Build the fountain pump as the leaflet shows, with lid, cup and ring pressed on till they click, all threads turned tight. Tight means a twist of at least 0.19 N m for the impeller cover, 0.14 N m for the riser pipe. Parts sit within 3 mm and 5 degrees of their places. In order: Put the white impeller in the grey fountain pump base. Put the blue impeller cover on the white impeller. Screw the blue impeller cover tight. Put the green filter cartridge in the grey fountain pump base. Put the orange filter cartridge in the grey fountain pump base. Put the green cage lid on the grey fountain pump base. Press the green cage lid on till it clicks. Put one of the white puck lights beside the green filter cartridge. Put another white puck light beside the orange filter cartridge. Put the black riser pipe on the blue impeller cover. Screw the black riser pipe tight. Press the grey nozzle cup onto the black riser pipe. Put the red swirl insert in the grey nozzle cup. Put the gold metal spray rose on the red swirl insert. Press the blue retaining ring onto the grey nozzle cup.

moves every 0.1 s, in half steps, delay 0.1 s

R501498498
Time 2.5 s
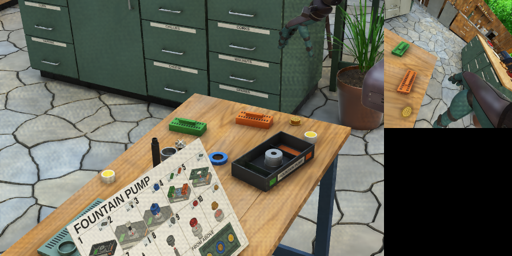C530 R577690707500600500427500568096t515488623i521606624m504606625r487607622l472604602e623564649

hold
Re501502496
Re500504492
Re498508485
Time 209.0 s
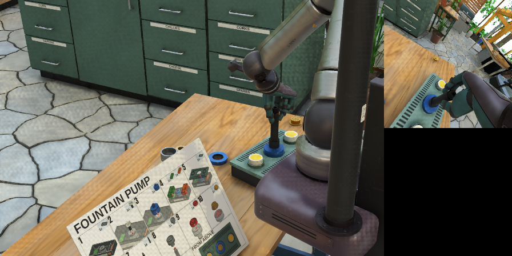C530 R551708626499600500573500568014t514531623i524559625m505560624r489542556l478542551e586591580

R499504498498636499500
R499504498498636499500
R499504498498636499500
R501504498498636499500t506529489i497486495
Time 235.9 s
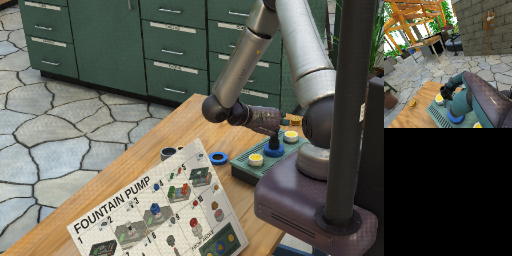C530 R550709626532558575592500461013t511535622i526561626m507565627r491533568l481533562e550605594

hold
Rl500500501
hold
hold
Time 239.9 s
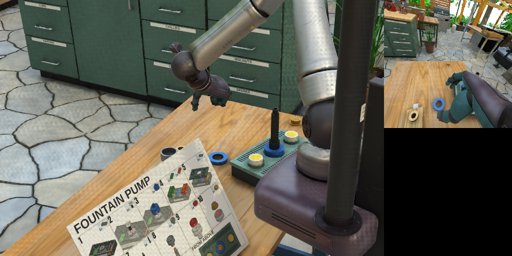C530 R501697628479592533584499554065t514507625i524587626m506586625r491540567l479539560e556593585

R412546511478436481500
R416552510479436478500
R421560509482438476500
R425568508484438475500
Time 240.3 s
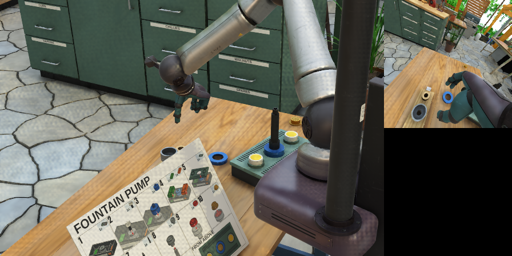C530 R486705630483598513559500581065t514507625i524587626m506586625r491540567l479539560e551601591

R434574506487438473500
R446578506491440475500e460568532
R462574504493452479500
R479564502497470487500
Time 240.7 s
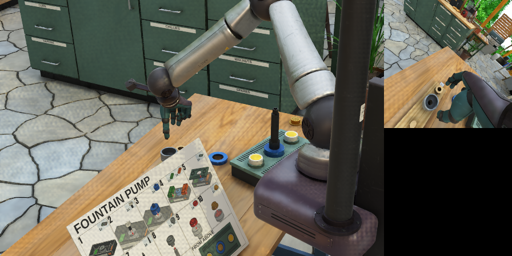C530 R475718630496600501527500596065t514507625i524587626m506586625r491540567l479539560e543611597

R490544499
R498524499
R501508498500498500500
hold
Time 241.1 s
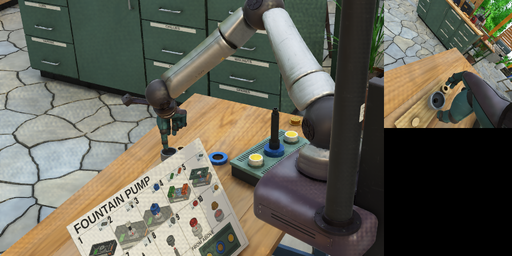C530 R473725631500600500518500598065t514507625i524587626m506586625r491540567l479539560e539618599

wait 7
R502498501
hold
hold
R502514501
R500532500
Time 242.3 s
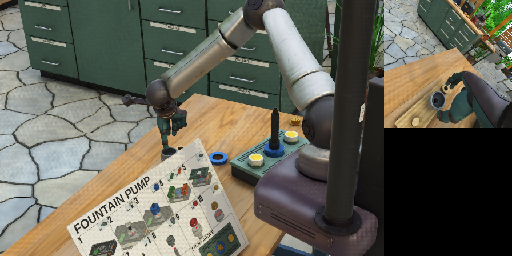C530 R473726630500600500517500599065t514507625i524587626m506586625r491540567l479539560e540618599

R500550500
R499558498
R501552498
R502540499
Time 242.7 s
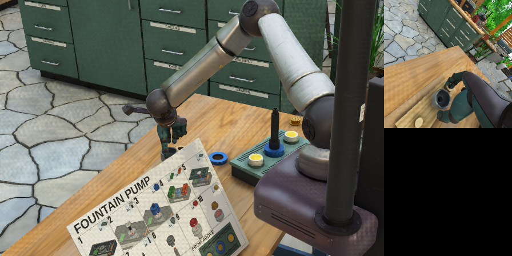C530 R472734630500600500517500599065t514507625i524587626m506586625r491540567l479539560e537623600

R502522499
hold
R501502498
hold
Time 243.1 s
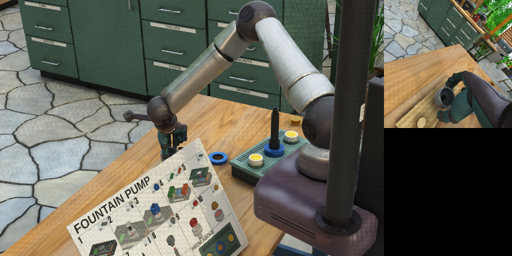C530 R472738630500600500517500599065t514507625i524587626m506586625r491540567l479539560e535626601

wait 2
Rt501504500i500496500m500495500
hold
Rt500504500i500496500m500495500
Rt500504500i500496500m500495500
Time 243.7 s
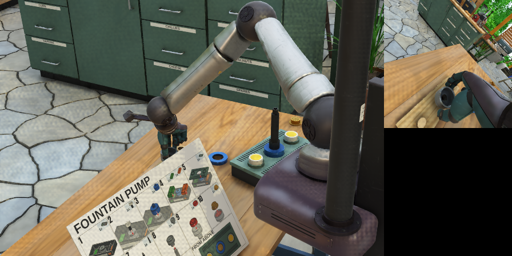C530 R472738630500600500517500599058t515510625i524583626m506582625r491540567l479539560e535626601

Rt500504500i500495500m500495500
Rt500504500i500495500m500495500
Rt500504500i500495500m500495500
Rt500499500i500494500m501500500
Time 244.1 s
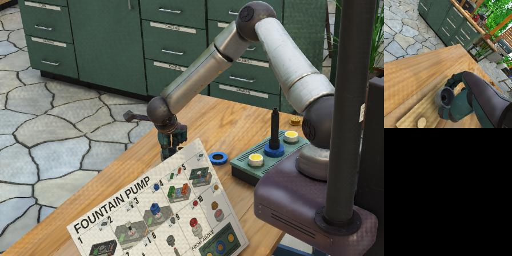C530 R472738630500600500517500599049t515514625i524578626m506577625r491540567l479539560e535626601

Ri500494500m500501500
Rt500502500i500499500m500499500r499501499
Rt502525496i499491498m499488497r499501498l500500499
Rt504546485i498480494m499478492r500500497l500500497
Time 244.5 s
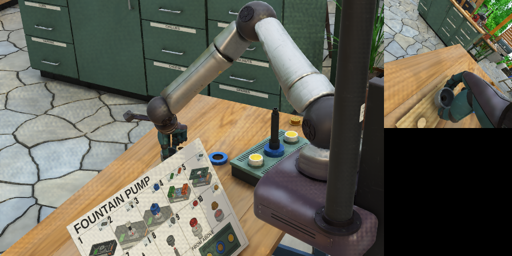C530 R472738631500600500517500599048t515513625i524575626m506576625r490540566l479539560e535626601

R502496499t506556474i497471490m499472488r500500497
R502484501r500500497
R502470501t506555474i496470490m499470488r500500497l501501497
R502458501t506555473r500500497
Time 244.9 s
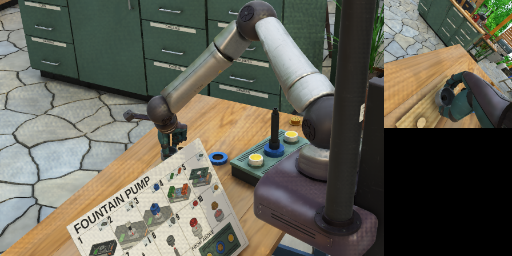C530 R472737631500600500517500599042t515517624i525574625m506575625r490540563l479539557e536626601

R502454499m499470487r500500497
R502454499r500500497l500500498
R502456501
R502468501t506552475m502472488r500501497l500500498
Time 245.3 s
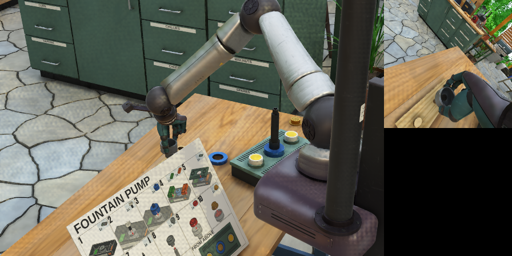C530 R473730630500600500517500599042t515518624i525574625m503574625r490540559l479540554e538621600

Rt505546482i496474493m503476491l500501498
R501494498t503541485i496477493m503478492
Rr500501499
Rl500501499
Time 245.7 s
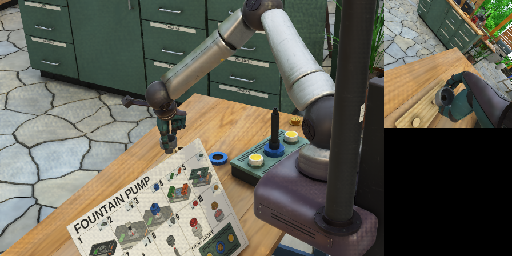C530 R472727631500600500517500599043t515517624i524574625m506575625r490541557l478541551e539618599

hold
Ri497478494r500496506l502497506
Rl502497505
Rr500496506l502497505
Rr500496505l502497505
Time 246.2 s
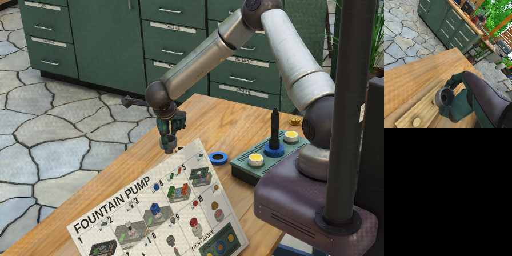C530 R472727631500600500517500599043t515517624i524574625m506575625r491538561l480539555e539618599

Rr500496505
Rl502497505
hold
hold
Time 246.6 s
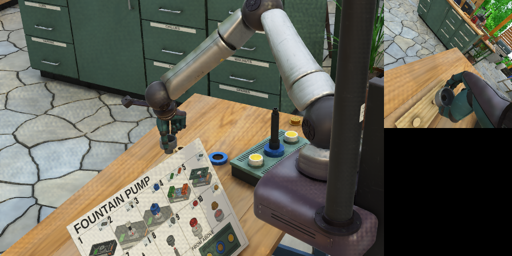C530 R472727631500600500517500599043t515517624i524574625m506575625r491534568l481535561e539618599

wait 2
R509480498500496500500
R521460498500490500500e534470497
R545432496500480500500e566442487
R568416494500472500500e592422476
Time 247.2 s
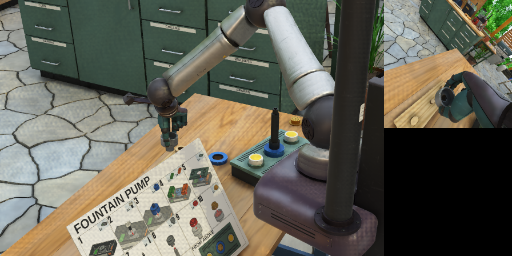C530 R474723630500600500514500599043t515517624i524574625m506575625r491534568l481534562e540616599

R591408492500466500500e613408461
R606410492500464500500
R617418491500464500500
R621424490501464498500
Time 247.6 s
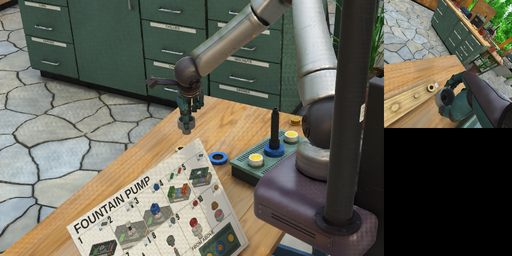C530 R489708630500600500495500600043t515517624i524574625m506575625r491534568l481534562e558602593

R625432489501462498500
R628436488501462498500e609428391
R632442487498462499500e599436382
R632444487498464499500e590446380
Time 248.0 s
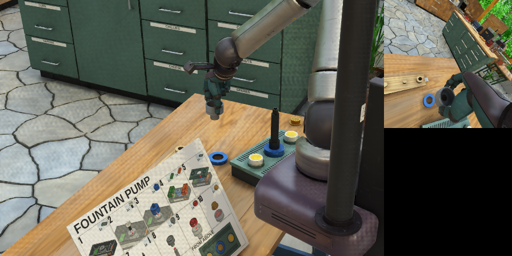C530 R510696628501600501473500596043t515517624i524574625m506575625r491534568l481534562e578587578

R630452488500466500500e587464389
R623458491500466500500e595488404
R623468491500466500500e621518422
R622474493501466498500e658556438
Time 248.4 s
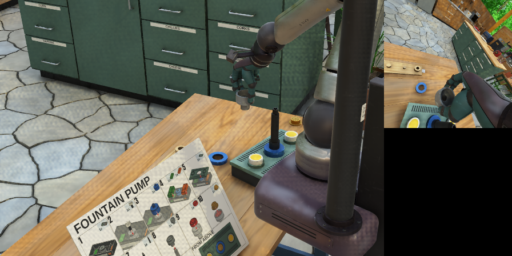C530 R532689627501600500454501589043t515517624i524574625m506575625r491534568l481534562e594580559

R608484493502474501500e639558447
R585494495502484501500e571528455
R551500497e511498468
Re490488485
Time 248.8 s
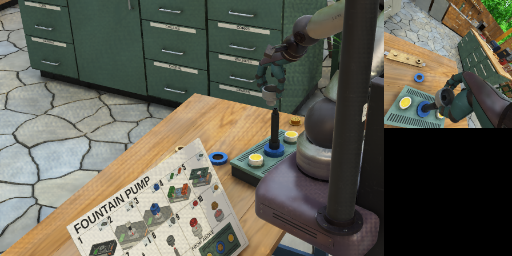C530 R549686626500600501442500582043t515517624i524574625m506575625r491534568l481534562e615587549

R506502500
hold
hold
hold
hold
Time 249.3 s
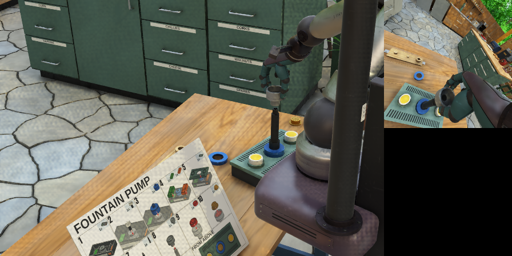C530 R550687626501600501442500581043t515517624i524574625m506575625r491534568l481534562e614586547

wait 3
R502510499e505506505
R503520497501500498500e507510512
R503526497e508510517
R501522498e504508516
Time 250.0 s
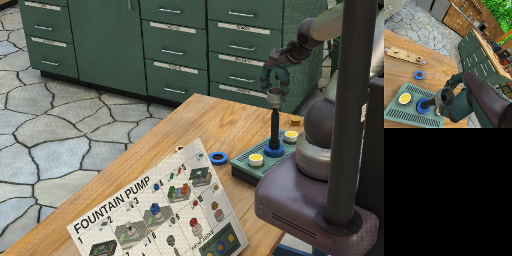C530 R551689626501600501442500581043t515517624i524574625m506575625r491534568l481534562e615586548

Re501504511
hold
hold
hold
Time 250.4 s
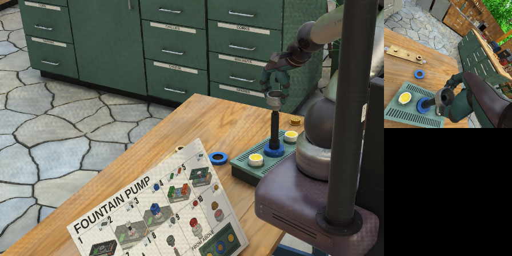C530 R551690626502600501442500581043t515516624i524574625m506575625r491534568l481534562e615587550

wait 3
R501496498
R501486498
R501486498
R500488500
hold
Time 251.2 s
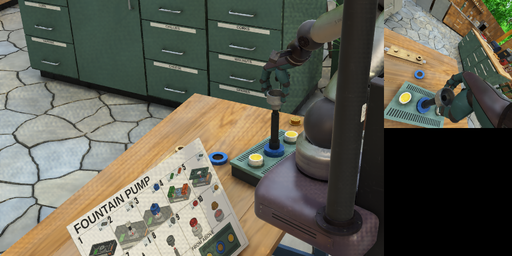C530 R551689626502600501442500581043t515517624i524574625m506575625r491534568l481534562e616588549

hold
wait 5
R498500499
hold
hold
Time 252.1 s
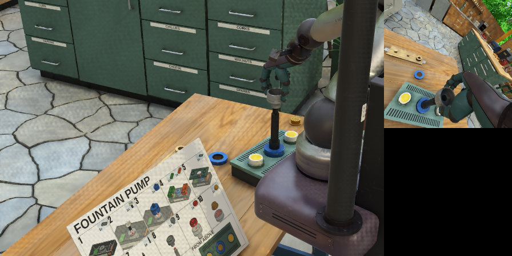C530 R551689626502600501442500581043t515517624i524574625m506575625r491534568l481534562e617588549

hold
R500506500
R498512499
R498516499e503506511
R501514498
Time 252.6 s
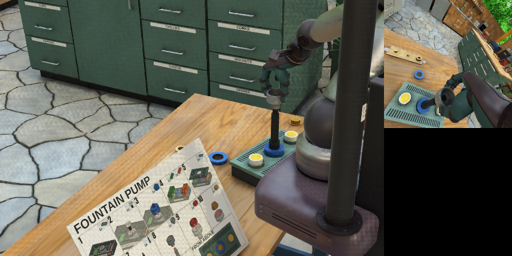C530 R551690626502600501442500581043t515517624i524574625m506575625r491534568l481534562e616588550

R501508498
hold
hold
R498500499
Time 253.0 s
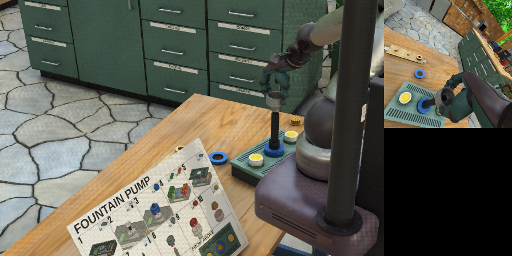C530 R551691626502600501442500581043t515517624i524574625m506575625r491534568l481534562e616589551

hold
hold
hold
R501508498
R501516498
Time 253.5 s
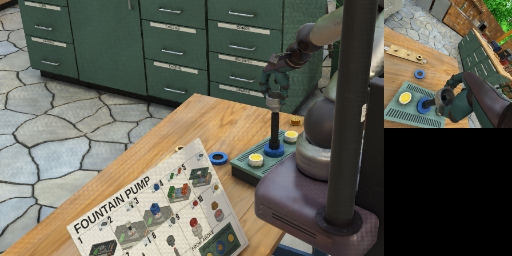C530 R551692626502600501442500581043t515517624i524574625m506575625r491534568l481534562e616589551

R501522498
R500522500
R498522499
R501526498
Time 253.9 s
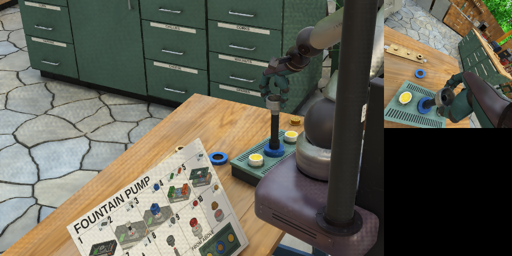C530 R550694626502600502442500581043t514516624i524574625m506574625r491534568l481534562e615588553

R501530498
R501532498
hold
R503530497
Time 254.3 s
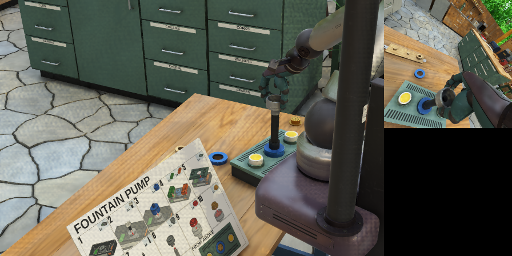C530 R550695626501600502442499581043t514515624i524572625m506573624r491534568l481534562e613587554

hold
hold
hold
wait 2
R503504497
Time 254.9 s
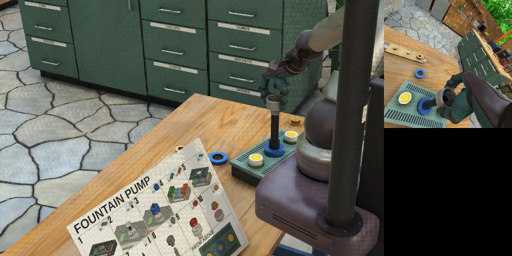C530 R550696626501600502442499581043t514514624i523571624m506572623r491534568l481534562e612587555

R503488497
R503486497498500501500
hold
hold
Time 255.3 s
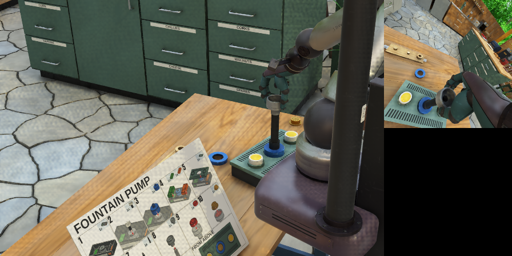C530 R550695626501600501442500581043t514515624i524572625m506573624r491534568l481534562e615588553

hold
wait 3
Rt501523496i499489498m500489497l500500501
Rt499500500i500499500m500499500l500501500
Rt500498500i500502500m500502500l501500500
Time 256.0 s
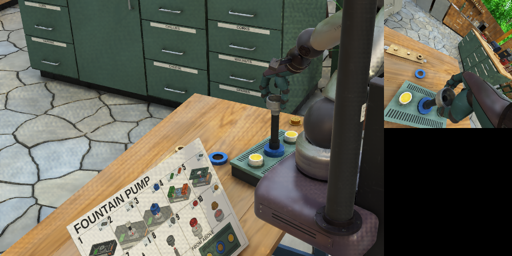C530 R550695626501600501442499581043t514515624i524573625m506574625r491534568l481534562e615589553

Rt500497499i499504500m500504500l501500500
Rt501491499i499511500m500510500r500501500l500501500
Rt501490500i500515500m500514500r500502500l499503499
Rt501495500i500509500m500508500r500504498l500502500
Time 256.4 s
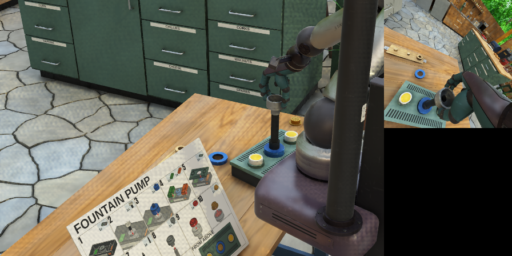C530 R551694626501600501442500581053t514511624i523578626m506579625r491534568l481534562e616589552

Ri500503500l499503498
R501494498t500503500r500502500
R501484498i500499500m500499500r499502500l499502499
R500470500r499503500e507498481
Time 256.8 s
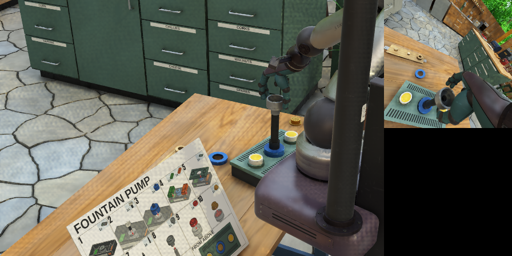C530 R551694626501600501442500581067t515506624i523587626m506587625r491537566l479538560e616589552

R500458500e487482472
R498460499e473472472
R498474499
hold
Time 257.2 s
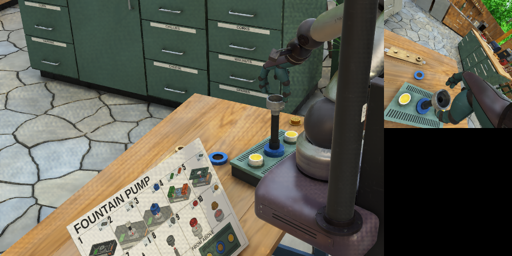C530 R551688626501600501442500581065t515507624i523587626m506587625r490540566l479539560e615587548

hold
hold
hold
R483492493500506500500t500506500i500496500m500495500e476484495
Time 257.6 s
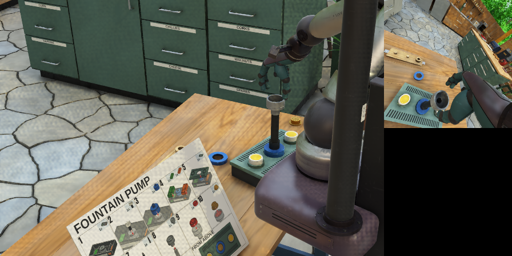C530 R550686626501600501442500581065t515507624i523587626m506587625r490540566l479539560e614586547

R463486485500512500500e444464491
R431486472500522500500i500496500m500495500e382436484
R408490464500530500500t500504500m500498500e332424476
R401498460500532500500t501513499i500494499m500494499r500500498l500501498e323434473
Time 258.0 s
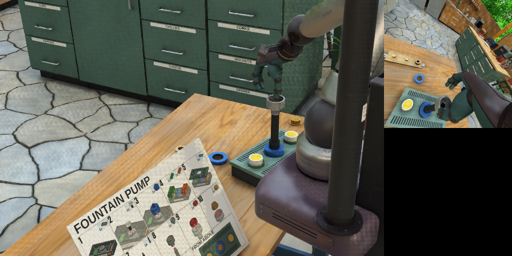C530 R543685623501600501449500586055t515512624i523583626m506582625r490540566l479539560e606581546

R404500463500530500500t500504500i500498500m500497500r500500499l500501500e351458475
R410504465500530500500t500497500m500501500r500500501e395480489
R408508464500532500500r500500501e432494512
R401512462501534502500i500501500e453504541
